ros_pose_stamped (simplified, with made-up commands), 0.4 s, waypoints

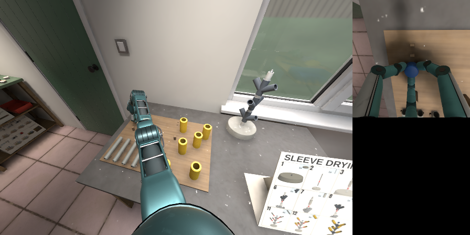R 654 354 27, 5 7 -100, -60 -79 -9, 25, tips 0 -21 152, 19 11 152, -17 10 152. Base. Head 8 43. Camera 112 12 589, 72 10 -68, 14 -99 0
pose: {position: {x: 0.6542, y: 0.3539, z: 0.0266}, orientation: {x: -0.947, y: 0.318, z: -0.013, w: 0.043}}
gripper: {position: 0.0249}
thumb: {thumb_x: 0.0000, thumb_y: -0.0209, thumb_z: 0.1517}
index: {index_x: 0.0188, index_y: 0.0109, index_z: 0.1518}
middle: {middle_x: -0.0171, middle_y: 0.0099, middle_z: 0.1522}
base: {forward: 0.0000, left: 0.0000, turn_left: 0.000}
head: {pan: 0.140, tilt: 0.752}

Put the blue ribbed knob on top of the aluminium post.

pose: {position: {x: 0.6546, y: 0.3542, z: 0.1323}, orientation: {x: -0.947, y: 0.318, z: -0.013, w: 0.043}}
gripper: {position: 0.0103}
thumb: {thumb_x: 0.0000, thumb_y: -0.0068, thumb_z: 0.1452}
index: {index_x: 0.0003, index_y: 0.0005, index_z: 0.1414}
middle: {middle_x: 0.0027, middle_y: -0.0017, middle_z: 0.1406}
head: {pan: 0.142, tilt: 0.753}
